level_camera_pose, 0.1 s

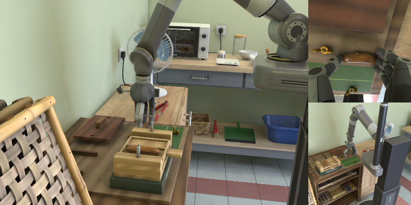R -34 509 1345, -1 100 2, 13 -2 99, 100, tips 0 -64 176, 30 57 178, 0 60 178, -30 57 178. Base. Camera 545, 1 30 96, 100 -3 0
R491627586499600502513498599100t500500500i500500500m500500500r500500500 B500500500

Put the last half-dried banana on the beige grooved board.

R491628586500600503513497599086t500508501i500496500m500496500r500495500
